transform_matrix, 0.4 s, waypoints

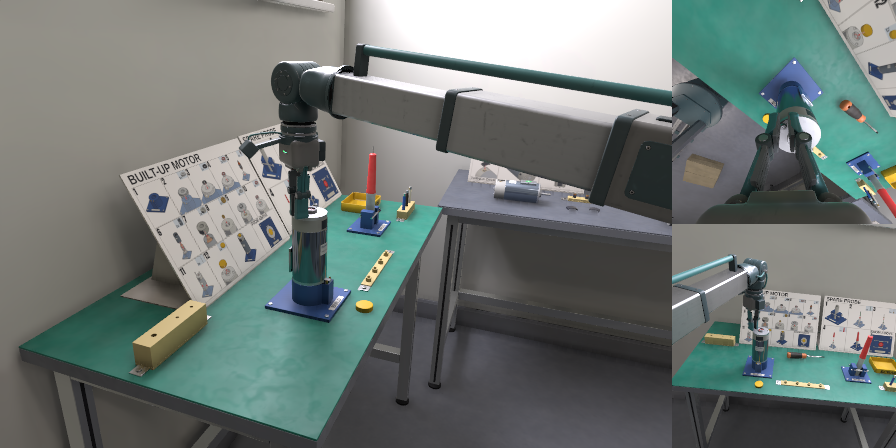R 812 -273 212, 0 0 -100, 75 -66 0, 10. Base. Camera 452 498 500, 33 -88 -35, -93 -35 2
matrix: 0.660 0.751 -0.001 0.812 0.751 -0.660 0.005 -0.273 0.003 -0.004 -1.000 0.212; gripper: 0.010
base: 0.000 0.000 0.000

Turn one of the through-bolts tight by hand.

matrix: -0.201 0.980 0.004 0.805 0.980 0.201 -0.001 -0.271 -0.002 0.004 -1.000 0.211; gripper: 0.013
